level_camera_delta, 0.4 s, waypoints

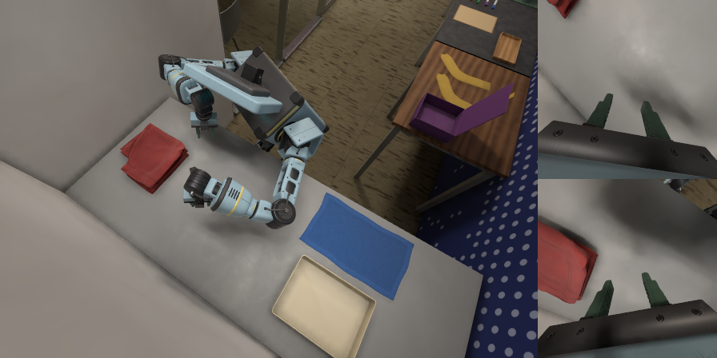R -257 945 664, -11 99 -13, 98 13 13, 50. L -239 937 327, -16 99 0, 98 16 11, 50. Base. Camera 1907, 3 90 43, 100 -4 0

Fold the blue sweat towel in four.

R573516488504520495500 L534517447498517492500 B500500501
